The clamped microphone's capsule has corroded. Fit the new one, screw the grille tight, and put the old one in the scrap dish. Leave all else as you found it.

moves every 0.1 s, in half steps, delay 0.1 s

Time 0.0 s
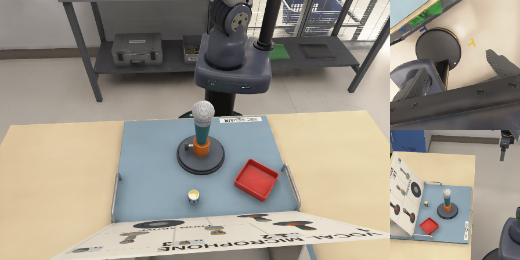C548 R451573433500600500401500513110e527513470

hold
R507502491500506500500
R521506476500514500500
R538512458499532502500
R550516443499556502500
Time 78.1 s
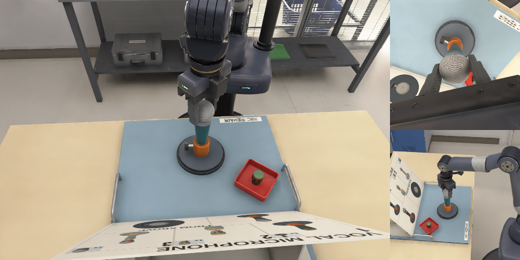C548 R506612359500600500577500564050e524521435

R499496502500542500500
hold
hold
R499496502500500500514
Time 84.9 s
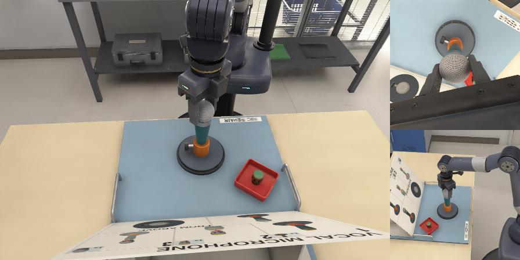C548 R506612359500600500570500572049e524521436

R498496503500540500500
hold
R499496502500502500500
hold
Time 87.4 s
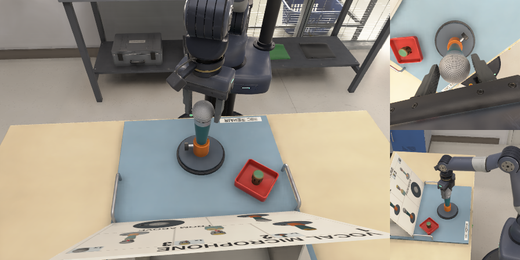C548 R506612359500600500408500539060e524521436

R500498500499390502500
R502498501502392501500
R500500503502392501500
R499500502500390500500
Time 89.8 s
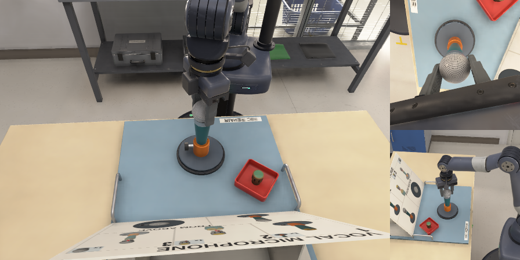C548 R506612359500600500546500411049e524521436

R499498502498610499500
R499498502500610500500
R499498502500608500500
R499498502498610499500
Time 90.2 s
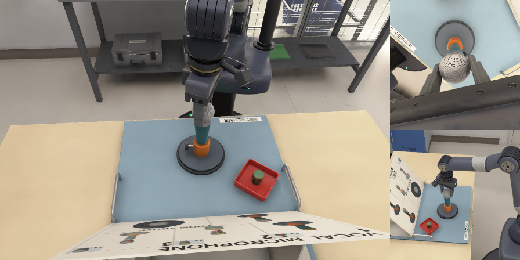C548 R506612359500600500457500410049e524521436

R499498502498608499500
R499498502500608500500
R499498502500610500500
R499498502500610500500
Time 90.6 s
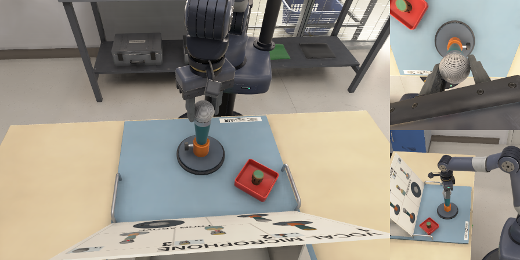C548 R506612359500600500404500471049e524521436

R499498502500610500500
R499498502498610499500
R499498502498608499500
R499498502498610499500
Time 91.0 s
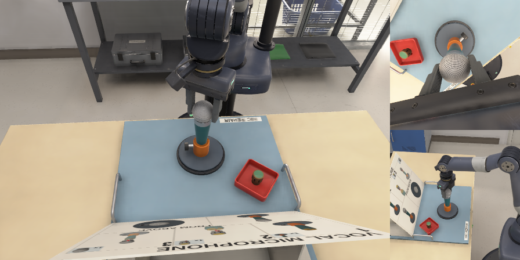C548 R506612359500600500415500552049e524521436

R499498502498610499500
R499498502498608499500
R499498502498606499500
R499498502498608499500
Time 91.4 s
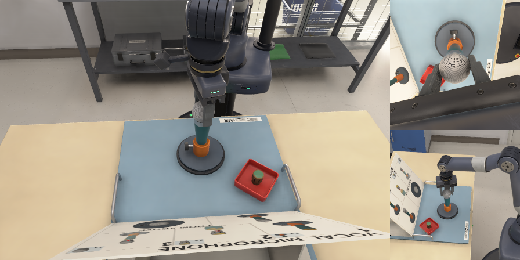C548 R506612359500600501482499598049e524521436

R499498502498608499500
R499498502499598502500
R499498502499582502500
R499498502500570500500
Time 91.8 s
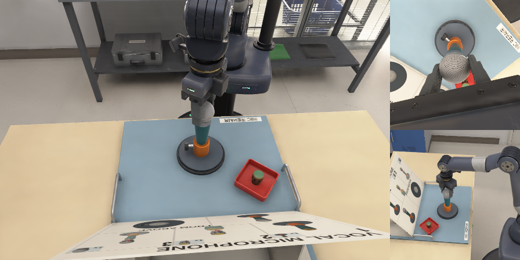C548 R506612359500600500556499583049e524521436

R499498502499558502500
R499498502500550500490
R499498502500542500490
R499498502500534500490
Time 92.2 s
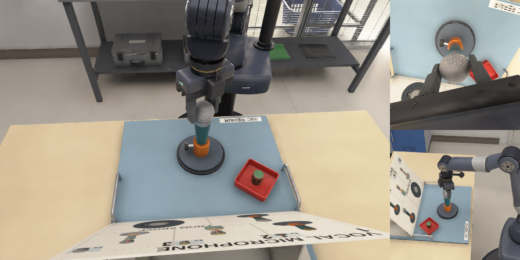C548 R506612359500600500586500550051e524521436

R500498500500528500500
R499498502500516500500
hold
hold
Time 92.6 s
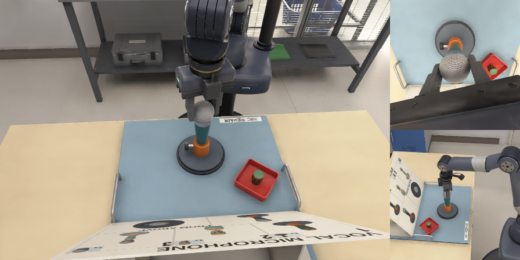C548 R506612359500600501594500533049e524521436

R499498502500502500490
hold
hold
R499498502500502500521
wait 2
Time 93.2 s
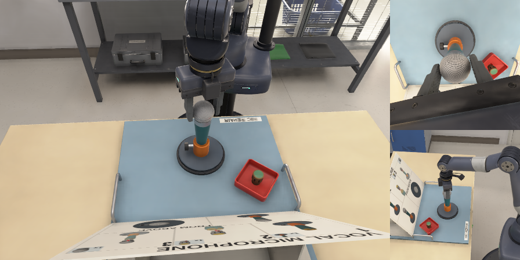C548 R506611359500600501595500532058e524521436

hold
hold
hold
R499490502
R499474502
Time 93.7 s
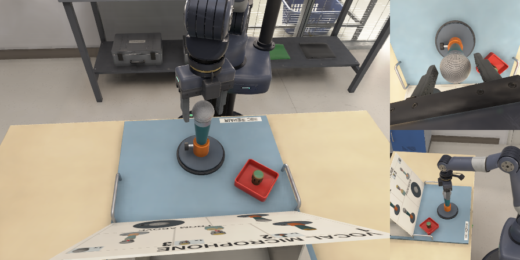C548 R506611359500600501595500532070e524521435

R499458502
R500450503
R502446507
R503442515
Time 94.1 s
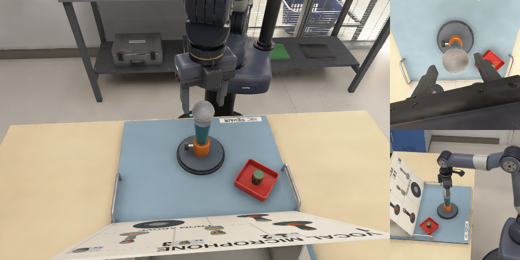C548 R506603359500600500595500532070e524520438

R507438533
R512444555
R514452570
R515464572
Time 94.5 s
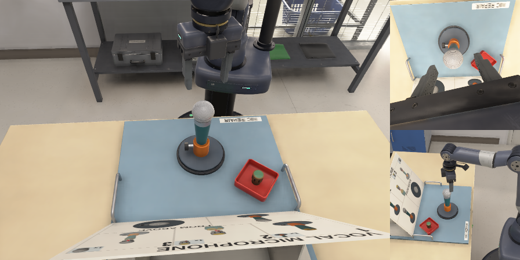C548 R508591366500600500595500532070e527517447

R514474567500500500500
R511486547
R506492528
R501496511
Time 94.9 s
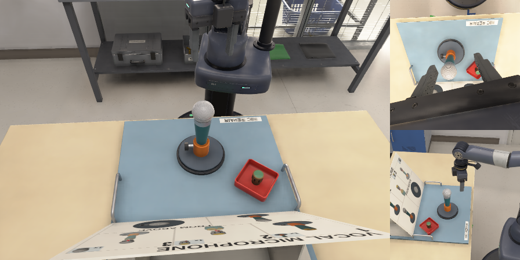C548 R511585380500600500595500532070e530514461

hold
hold
hold
hold
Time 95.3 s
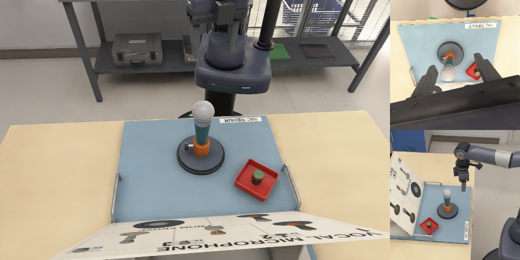C548 R511584381500600500595500532070e530514463

hold
hold
hold
hold
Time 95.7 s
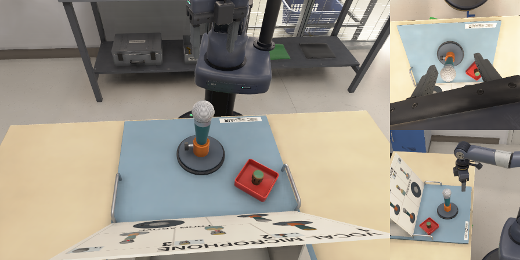C548 R511584381500600500595500532070e530514463

hold
hold
hold
hold
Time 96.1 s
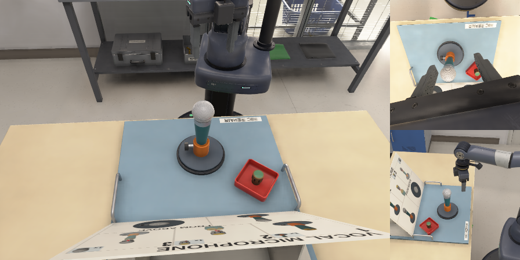C548 R511584381500600500595500532070e530514463

done
